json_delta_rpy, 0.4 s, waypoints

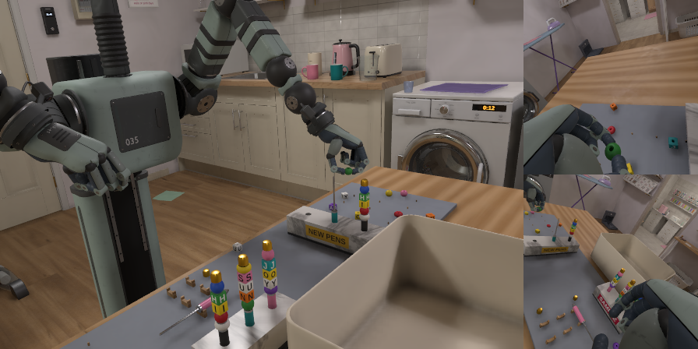R 470 -274 221, -14 32 -94, 91 42 0, 14, tips 14 21 90, 14 57 92, 5 37 62, -8 34 55. L 572 207 114, 25 -34 -91, -71 -70 7, 6, tips 15 -25 90, 15 -50 92, 5 -38 54, -8 -35 49. Base. Camera 1002 -510 410, -66 68 -32, 74 67 -8

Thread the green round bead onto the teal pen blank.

{"right": {"position": {"x": 0.1, "y": -0.3, "z": -0.1}, "thumb": {"thumb_x": 0.4, "thumb_y": 0.7, "thumb_z": 0.3}, "index": {"index_x": 0.2, "index_y": -0.8, "index_z": -0.9}, "middle": {"middle_x": 0.0, "middle_y": 0.2, "middle_z": 0.6}, "ring": {"ring_x": 0.0, "ring_y": 0.2, "ring_z": -0.4}}, "left": {"position": {"x": 14.4, "y": -85.3, "z": 36.8}, "rotation": {"roll": -1.3, "pitch": 1.3, "yaw": 0.1}, "grip": 0.00, "thumb": {"thumb_x": 0.3, "thumb_y": -4.7, "thumb_z": -1.8}, "index": {"index_x": 0.4, "index_y": 4.0, "index_z": -1.5}, "middle": {"middle_x": 0.0, "middle_y": 0.4, "middle_z": 0.2}, "ring": {"ring_x": 0.0, "ring_y": 0.0, "ring_z": -0.1}}, "base": {"forward": 0.0, "left": 0.1, "turn_left": 0.0}}
